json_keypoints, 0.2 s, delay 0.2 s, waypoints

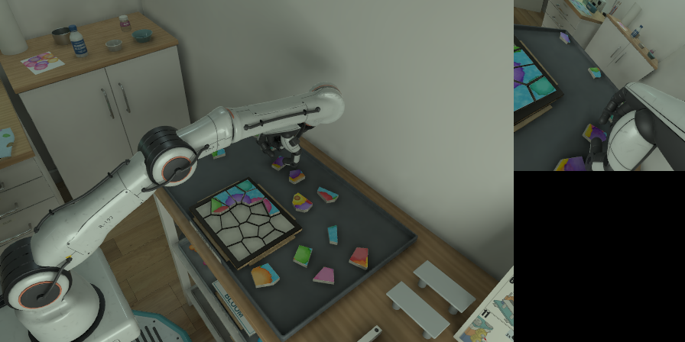R 749 80 28, 7 2 -100, -27 96 0, 16, tips 24 40 155, 25 93 157, 9 62 105, -14 57 93, -31 55 84. Base. Camera 194 -623 807, 41 61 -68, 82 -58 -3
{"arm": {"points": [741.0, 76.8, 147.6, 753.8, 62.2, 27.8, 743.9, 96.9, 27.9], "thumb": [24.4, 39.9, 154.6], "index": [24.5, 93.0, 156.6], "middle": [9.1, 61.5, 104.8], "ring": [-13.9, 57.0, 93.4], "little": [-30.5, 55.4, 84.5]}, "base": [0.0, 0.0, 0.000]}

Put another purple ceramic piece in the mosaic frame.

{"arm": {"points": [741.6, 76.7, 132.9, 753.7, 62.9, 13.2, 744.8, 94.6, 13.2], "thumb": [24.4, 42.9, 154.6], "index": [24.5, 90.0, 156.6], "middle": [9.1, 61.6, 105.0], "ring": [-14.0, 57.0, 93.5], "little": [-30.0, 55.2, 83.6]}, "base": [0.4, -0.5, 0.000]}
